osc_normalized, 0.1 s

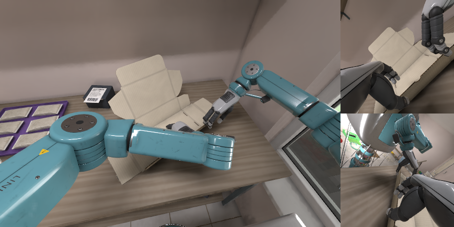R 463 -263 106, -5 14 -99, -29 95 14, 41, tips 15 19 124, 21 75 126, 4 75 126. L 415 -101 100, 20 9 -97, -89 -40 -23, 50, tips 15 -14 124, 21 -79 125, 4 -79 125. Base. Head -11 48. Camera 148 -16 556, 66 -13 -74, -20 -98 0

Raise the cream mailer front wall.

[0.000, 0.000, 0.000, 0.000, 0.000, 0.000, 0.15, 0.000, 0.000, 0.000, 0.000, 0.000, 0.000, 0.000, 0.000, 0.000, 0.012, 0.006, -0.071, 0.000, -0.001, 0.010, -0.04, 0.000, 0.000, 0.000, 0.000, 0.000, 0.000, 0.000, 0.000, 0.000, 0.000, 0.000, 0.000, 0.000, 0.000]
